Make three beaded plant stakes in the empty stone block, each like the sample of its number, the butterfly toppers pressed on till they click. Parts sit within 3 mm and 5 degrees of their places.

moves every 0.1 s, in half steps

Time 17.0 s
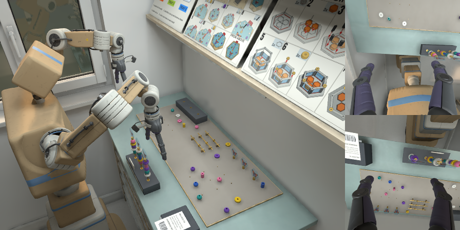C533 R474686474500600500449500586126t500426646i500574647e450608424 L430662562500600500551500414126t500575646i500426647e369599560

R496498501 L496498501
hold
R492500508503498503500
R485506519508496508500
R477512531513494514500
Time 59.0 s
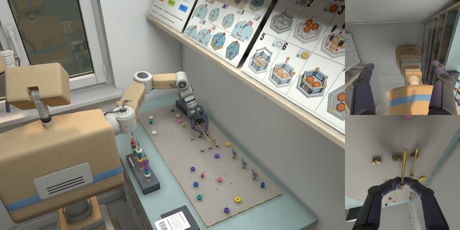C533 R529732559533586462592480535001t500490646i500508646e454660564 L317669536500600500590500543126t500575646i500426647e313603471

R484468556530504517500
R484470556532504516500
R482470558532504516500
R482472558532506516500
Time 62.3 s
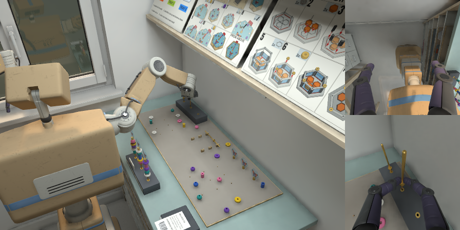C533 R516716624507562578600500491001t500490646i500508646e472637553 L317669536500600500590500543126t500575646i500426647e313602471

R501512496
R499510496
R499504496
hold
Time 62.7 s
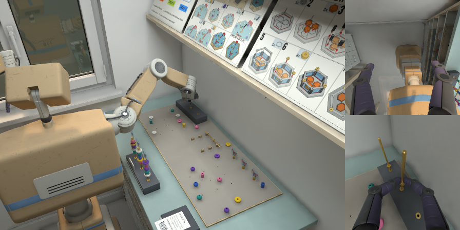C533 R516719624507562578600500491001t500490646i500508646e472639554 L316669536500600500590500543126t500575646i500426647e313602471

hold
hold
R499512496506500499500
R499528496511500498500
R499528496511500498500
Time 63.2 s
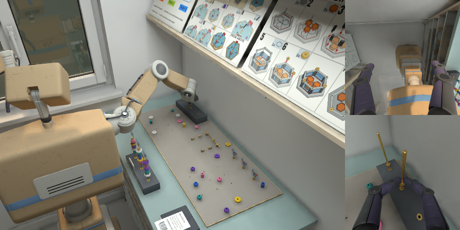C533 R516723624508559581600499491001t500490646i500508646e474642554 L316669536500600500590500543126t500575646i500426647e313602471

R497518493507500497500
R497508493
hold
R498496498
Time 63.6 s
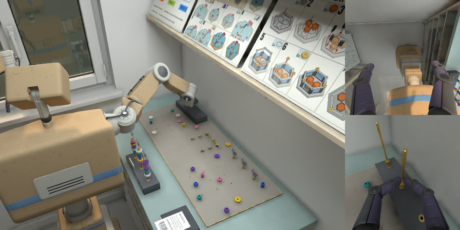C533 R516726623508556582600498491001t500490646i500508646e475645555 L316669536500600500590500543126t500575646i500426647e313602471

hold
Rt500502499i500497499
Rt500501500i500499500
R499494496t500499500i500501500
Rt500497500i500503500
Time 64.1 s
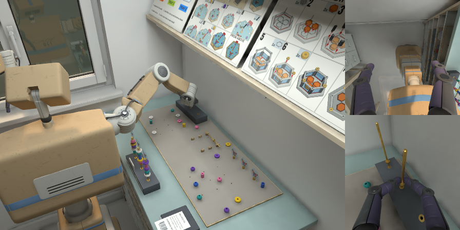C533 R516726623508556582600498491002t500490646i500508647e475645555 L317669536500600500590500543126t500575646i500426647e313602471

R498496498502500500500t500495500i500505500
Rt500486500i500515500
Rt500489500i500513500
hold
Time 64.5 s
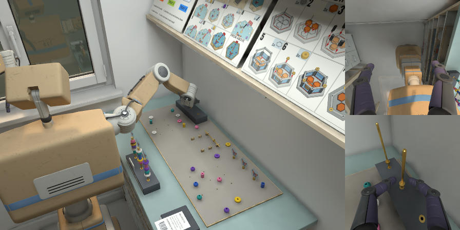C533 R516726623508556583600499491025t500478646i500519647e475645555 L317669536500600500590500543126t500575646i500426647e313602471

Rt500498500
hold
R499494494
R497486479
R496478463e501480492
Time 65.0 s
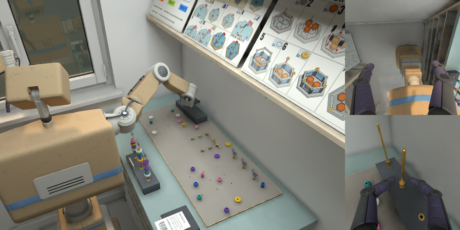C533 R516725623508556583600499491030t500476646i500523646e475644554 L317669536500600500590500543126t500575646i500426647e313602471

R499472445494498499500e502472488
R505472434486496500500
R511480433478494498500
R517490438472490497500
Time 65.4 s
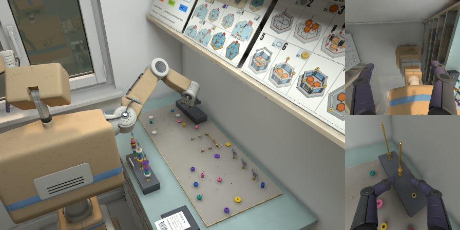C533 R517720609507563577600497493030t500476646i500523646e474638552 L317669536500600500590500543126t500575646i500426647e313603471

R522496443468488497500
R526500446466490496500
R523502447464490496500
R523502449466490494500
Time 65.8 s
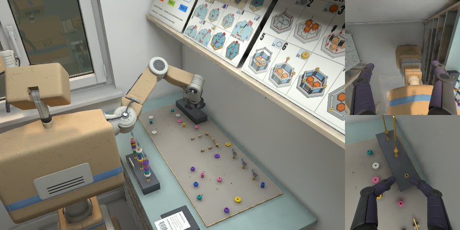C533 R522721597503580559600494503030t500476646i500523646e474637552 L317669536500600500590500543126t500575646i500426647e313603471

R523500449467490492500
R523500449467492492500
R523502451467492492500
R523504451467492490500
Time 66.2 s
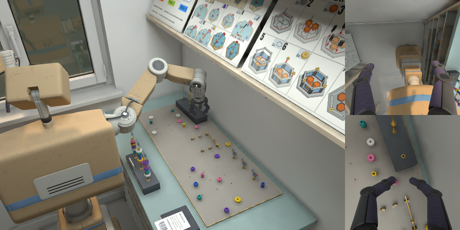C533 R527723586505593538599490512030t500476646i500523646e474639552 L317669536500600500590500543126t500575646i500426647e313603471

R521502451467492490500
R521502449467492488500e497510506
R521504449467492488500
R521504451469494489500
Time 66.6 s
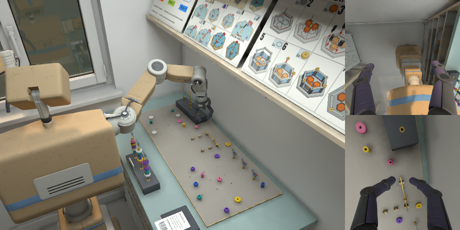C533 R532724574511598514597486521030t500476646i500523646e474641554 L317669536500600500590500543126t500575646i500426647e313603471

R521504451470494487500
R521504451468494486500
R519504450470494487500
R518506452470494485500
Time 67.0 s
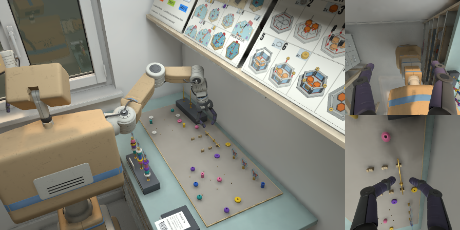C533 R537726563520598492594483529030t500476646i500523646e471647557 L317669536500600500590500543126t500575646i500426647e313603471

R516508456472496485500
R513510462476496488500
R511514471478496488500
R508520479480496488500
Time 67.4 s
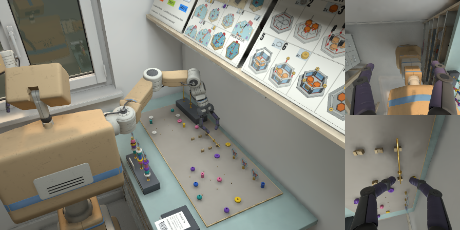C533 R541729555530592475591480536030t500476646i500523646e467655560 L317669536500600500590500543126t500575646i500426647e313603471

R502524488482498489500
R499524496486498489500
R498518498489498492500
R496510497
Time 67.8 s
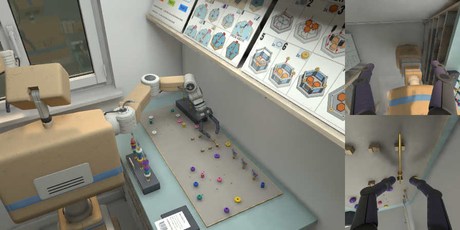C533 R541734554537586465589478540030t500476646i500523646e464663562 L317669536500600500590500543126t500575646i500426647e313603471

R498502498498500498500
hold
hold
hold
hold
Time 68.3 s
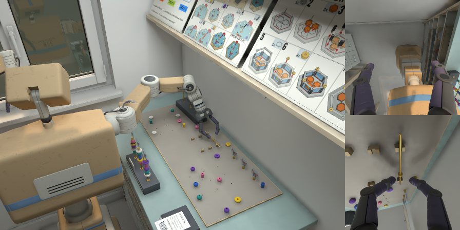C533 R541735554538585464589477540030t500476646i500523646e463664562 L317669536500600500590500543126t500575646i500426647e313603471

R499510496t500505500i500495500
R499522496
R500526498500498500500t500506500
R498524498t500505500i500495500
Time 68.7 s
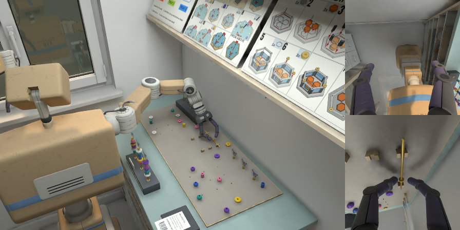C533 R541740554538585464589478541020t500482646i500519646e464667562 L317669536500600500590500543126t500575646i500426647e313603471

R498516498t500505500i500495500
R498508498t500505500i500495500
Rt500505500i500495500
R500500498t500505500i500495500
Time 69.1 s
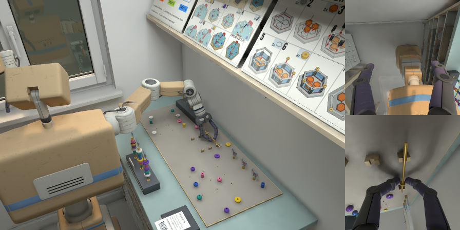C533 R541742554538585464589477541010t500487646i500514647e464669562 L316669536500600500590500543126t500575646i500426647e313603471

Rt500505500i500495500
Rt500505500i500495500
Rt500505500i500495500
Rt500502499i500497499
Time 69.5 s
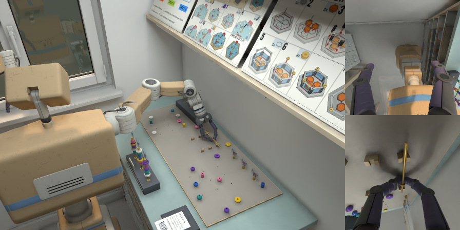C533 R541742554538585464589478541001t500492647i500510648e464669562 L316669536500600500590500543126t500575646i500426647e313603471

R499496496t500505497i500492496
R498480498t500506496i500490494
R498462500502502502500t500505497i500492496
R494452511509504506500t500503499i500496499
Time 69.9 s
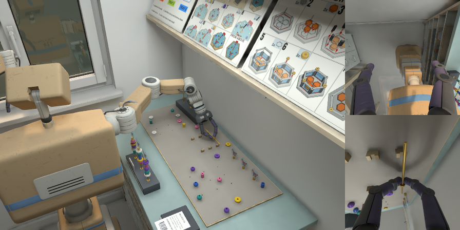C533 R541738555537586465589478540000t500492646i500508646e464666562 L317669536500600500590500543126t500575646i500426647e313603471

R490454521519506509500i500497499
R487460528522508514500
R486470532524510514500i500496498
R486474534528512515500e528444480
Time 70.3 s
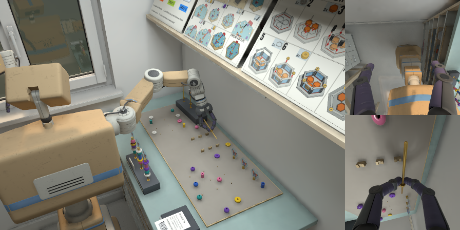C533 R538731562526594478593481530001t500492646i500509646e468655560 L317669536500600500590500543126t500575646i500426647e313603471

R484472536530512513500
R484472536530512513500
R484474536531512511500
R484476536531512509500
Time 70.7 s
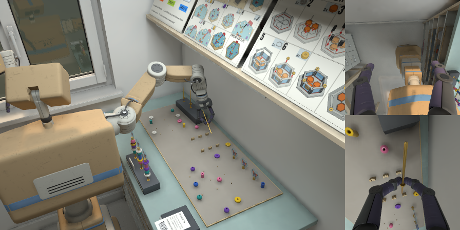C533 R535726572516599499597484517001t500492646i500509646e473645555 L317669536500600500590500543126t500575646i500426647e313602471

R484474536531512509500
R484474536531512509500
R484476534531512507500
R482476535532514505500
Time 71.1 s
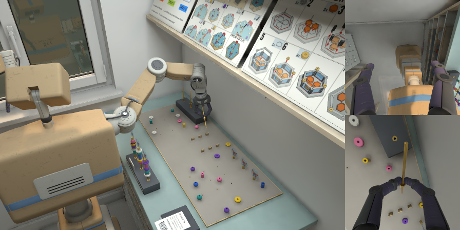C533 R532721580511598518599487506001t500492646i500509646e473638553 L317669536500600500590500543126t500575646i500426647e313603471

R482476535532514505500
R482476535534514506500
R482476535532514503500
R482476535532514501500
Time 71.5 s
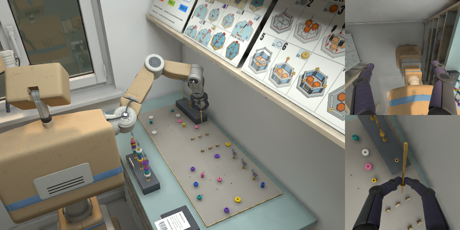C533 R528716590512590542599491491001t500492646i500509646e471634552 L317669536500600500590500543126t500575646i500426647e313603471

R482476535532514501500
R482476535533514499500
R480478535533514497500
R480480535533516497500
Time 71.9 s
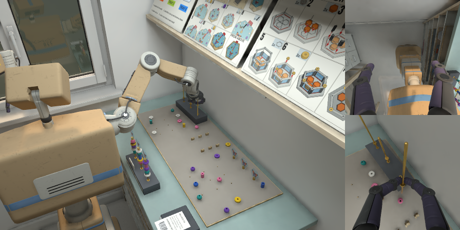C533 R524712598517579559598494479001t500492646i500509646e465631553 L317669536500600500590500543126t500575646i500426647e313603471

R482482532531516497500e479492503
R485484528529514497500
R488490522527512496500
R494500513523512496500
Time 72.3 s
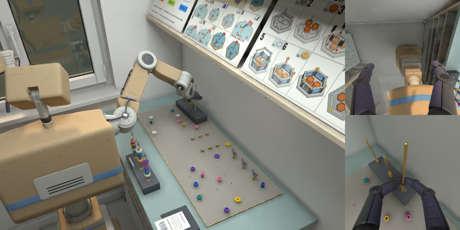C533 R521709606527562574594498467001t500492646i500509646e461630553 L317669536500600500590500543126t500575646i500426647e313603471

R497508506521512495500
R500514498519510495500
R503518494517508495500
R503514494513506496500
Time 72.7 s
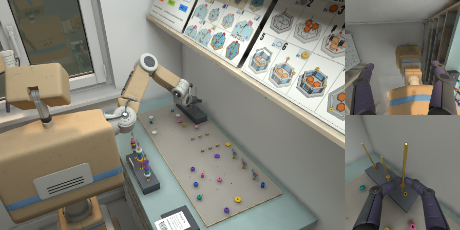C533 R522713606535551579592500460001t500492646i500509646e462633555 L317669536500600500590500543126t500575646i500426647e313603471

R501508494509504497500
hold
R499498496500502500500
hold
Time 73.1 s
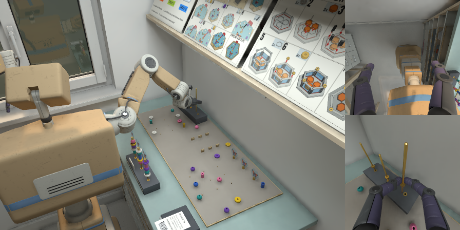C533 R522714606536549579591500458001t500492646i500509646e462635556 L317669536500600500590500543126t500575646i500426647e313603471

hold
hold
R509502493
R518508491
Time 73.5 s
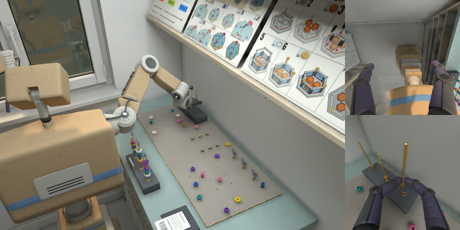C533 R524715606536549579591500458001t500492646i500509646e463635556 L316669536500600500590500543126t500575646i500426647e313603471

R514510492
R505512495
R501510496
R499510496
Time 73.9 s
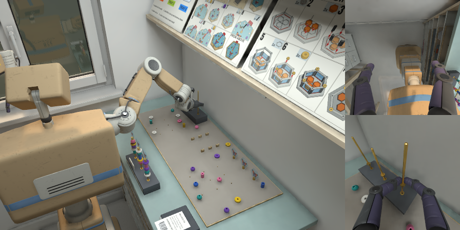C533 R525718605536549579591500458001t500492646i500509646e465638556 L317669536500600500590500543126t500575646i500426647e313603471

hold
hold
hold
R499514496505500497500
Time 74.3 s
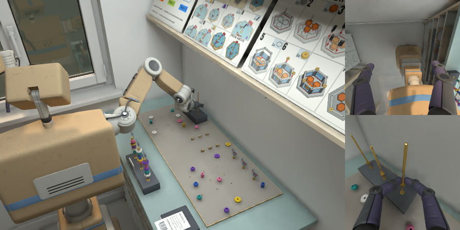C533 R525719605536549579591500458001t500492646i500509646e466639556 L317669536500600500590500543126t500575646i500426647e313603471

R497530493511500496500e528530501
R499528494511500498500
R499518494506498499500
R497508495504498499500
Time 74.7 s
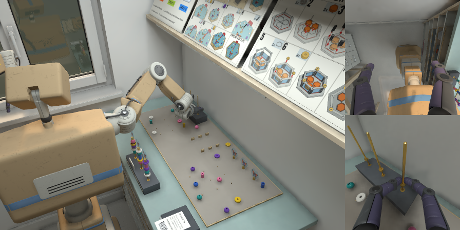C533 R525725605537543583591501459001t500492646i500509646e471645557 L317669536500600500590500543126t500575646i500426647e313602471

hold
hold
hold
R501496496t500502499i500497499
